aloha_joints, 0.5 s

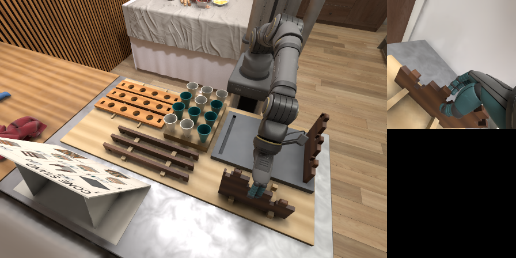R joints -19 52 -16 53 7 39 9, 690 117 137, 0 0 -100, 100 0 0, 31, tips 12 18 104, 18 61 105, 4 61 105. Torso joints 515. Base. Camera 957 44 636, -59 -24 -77, -39 92 1
[-0.330, 0.915, -0.275, 0.933, 0.124, 0.675, 0.161, 0.38, 0.012, 0.018, 0.104, 0.018, 0.061, 0.105, 0.004, 0.061, 0.105, 0.515, 0.000, 0.000, 0.000]

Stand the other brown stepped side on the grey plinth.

[-0.330, 0.966, -0.268, 0.957, 0.125, 0.608, 0.167, 0.38, 0.012, 0.018, 0.104, 0.018, 0.061, 0.105, 0.004, 0.061, 0.105, 0.515, 0.000, 0.000, 0.000]
